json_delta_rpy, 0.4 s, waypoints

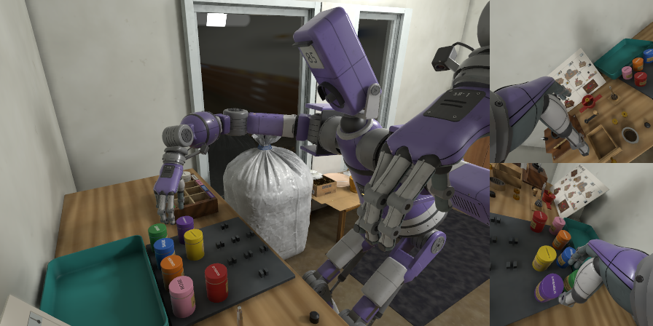R 637 -101 115, 0 -1 -100, 55 84 -1, 64, tips 15 7 124, 24 86 125, 7 87 125, -10 40 66. L 436 442 359, 0 0 -100, -100 0 0, 96, tips 15 12 123, 21 -106 124, 4 -106 125, -13 -107 122. Base. Camera 700 628 528, -34 -87 -36, -93 37 -3

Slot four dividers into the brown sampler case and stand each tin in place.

{"right": {"position": {"x": 39.3, "y": 160.8, "z": -4.1}, "rotation": {"roll": 0.3, "pitch": 0.3, "yaw": 2.2}, "thumb": {"thumb_x": 0.0, "thumb_y": -0.1, "thumb_z": 0.0}, "index": {"index_x": 0.0, "index_y": 0.2, "index_z": 0.0}, "middle": {"middle_x": 0.0, "middle_y": 0.2, "middle_z": 0.0}, "ring": {"ring_x": 0.0, "ring_y": 0.0, "ring_z": 0.1}}, "left": {"position": {"x": -0.1, "y": -0.1, "z": 0.2}, "rotation": {"roll": 0.0, "pitch": -0.1, "yaw": 0.0}}, "base": {"forward": -0.1, "left": 0.0, "turn_left": 0.0}}
